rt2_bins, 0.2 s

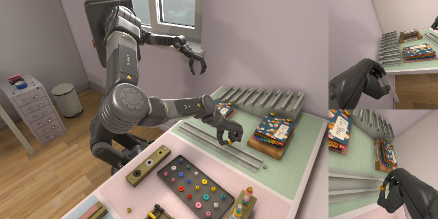R 318 -483 65, 4 -28 -96, 100 -6 6, 7, tips 17 32 106, 18 63 108, 6 45 65, -10 42 58, -21 41 52. L 431 55 113, -6 -37 -93, -80 58 -18, 31, tips 15 -24 124, 21 -70 125, 4 -69 125, -12 -70 122, -28 -72 109. Base. Camera -50 -902 644, 20 77 -60, 95 -30 -7

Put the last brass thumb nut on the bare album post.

0 136 163 132 127 128 158 255 128 128 128 127 129 128 128 128 129 128 128 128 128 128 128 128 128 128 128 128 128 173 128 128 128 128 128 128 128 128 128 128 128 128 128 128 128 128 128 128
